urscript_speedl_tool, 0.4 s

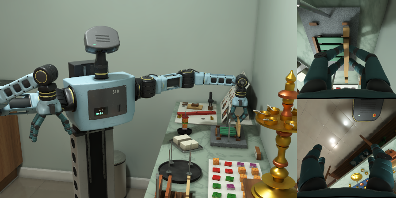R -359 481 1157, 0 100 0, 85 0 53, 112, tips 19 -66 131, 19 66 131, -19 66 131, -19 -66 131. L 510 662 1808, -1 100 0, 98 1 -19, 5, tips 19 10 130, 19 -11 130, -19 -11 131, -19 10 130. Base. Camera 776, 0 29 96, 100 0 0

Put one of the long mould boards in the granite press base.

speedl(in_tool([0.000, 0.000, 0.000, 0.00, 0.00, 0.00]), a=5) # right
rq_move(0) # right
set_thumb([0.000, 0.000, 0.000]) # right
set_index([0.000, 0.000, 0.000]) # right
set_middle([0.000, 0.000, 0.000]) # right
set_ring([0.000, 0.000, 0.000]) # right
speedl(in_tool([0.000, -0.004, 0.016, 0.02, 0.01, 0.00]), a=5) # left
rq_move(255) # left
set_thumb([0.000, 0.000, 0.000]) # left
set_index([0.000, 0.000, 0.000]) # left
set_middle([0.000, 0.000, 0.000]) # left
set_ring([0.000, 0.000, 0.000]) # left
set_base([0.000, 0.000, 0.000])
